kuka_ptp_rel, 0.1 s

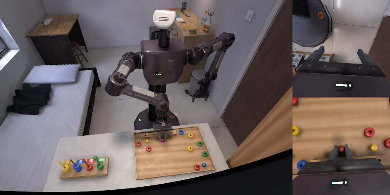R joints 101 21 -120 113 -62 -31 0, 482 -64 786, 50 -1 -87, -1 -100 1, 22. L joints 63 118 -143 130 -14 -27 74, 53 380 644, 0 0 -100, 0 100 0, 110. Torso joints 632. Base. Camera 976 -221 1697, -70 8 -71, 12 99 -1

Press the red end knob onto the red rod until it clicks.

R: PTP_REL {A1 0.15, A2 0.14, A3 0.08, A4 0.19, A5 -0.13, A6 0.08, A7 0.06}
R: GRIP(0.0)
